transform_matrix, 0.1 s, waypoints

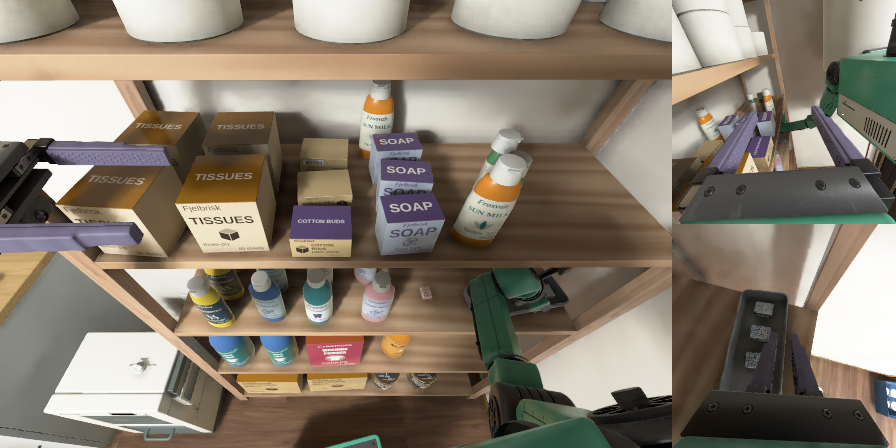R 344 -590 52, -2 -67 -74, -100 3 0, 18. L 347 109 563, -13 -99 -7, -99 13 -7, 80. Camera 129 -17 734, 64 -14 -75, -21 -98 0
right matrix: -0.021 -1.000 -0.018 0.344 -0.739 0.028 -0.673 -0.590 0.673 -0.001 -0.739 0.052; gripper: 0.018
left matrix: -0.083 -0.988 -0.129 0.347 -0.060 0.134 -0.989 0.109 0.995 -0.074 -0.070 0.563; gripper: 0.080

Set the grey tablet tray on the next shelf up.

right matrix: -0.021 -1.000 -0.018 0.343 -0.739 0.028 -0.673 -0.592 0.674 -0.001 -0.739 0.031
left matrix: -0.083 -0.988 -0.129 0.348 -0.059 0.134 -0.989 0.109 0.995 -0.075 -0.070 0.563
